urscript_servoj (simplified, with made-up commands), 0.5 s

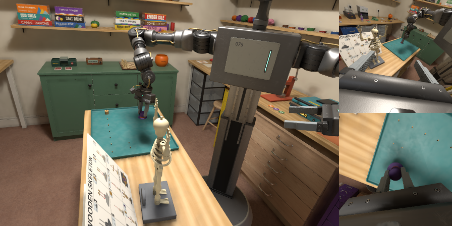R joints 73 86 -101 131 -62 -26 -42, 313 -473 194, 17 -2 -98, -15 -99 0, 30. L joints 85 56 -86 97 -30 52 -116, 526 183 467, -13 -95 -28, -99 13 0, 110. Torso joints 876. Base. Camera 1179 77 726, -81 -36 -45, -44 89 8
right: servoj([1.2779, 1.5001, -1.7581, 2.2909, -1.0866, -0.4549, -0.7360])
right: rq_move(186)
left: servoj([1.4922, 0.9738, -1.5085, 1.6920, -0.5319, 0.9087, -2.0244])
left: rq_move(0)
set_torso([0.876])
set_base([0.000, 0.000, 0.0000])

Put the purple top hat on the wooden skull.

right: servoj([1.5478, 1.2799, -1.7241, 2.2913, -1.3648, -0.2768, -0.4805])
right: rq_move(208)
left: servoj([1.4898, 0.9750, -1.5103, 1.6917, -0.5307, 0.9095, -2.0281])
set_torso([0.878])
set_base([0.000, 0.000, -0.0001])
